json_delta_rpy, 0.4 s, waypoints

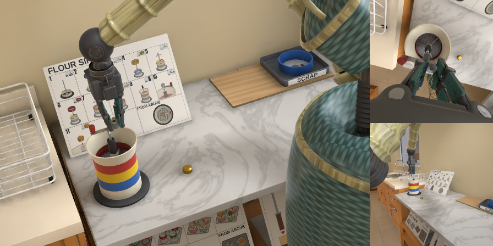R 754 -29 261, -1 -1 -100, -55 -83 1, 19. Camera -258 927 1208, 51 -63 -58, -82 -56 -11

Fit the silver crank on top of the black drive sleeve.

{"arm": {"position": {"x": 25.9, "y": 1.7, "z": -5.8}, "rotation": {"roll": 0.1, "pitch": -0.6, "yaw": 0.0}, "grip": 0.13}}
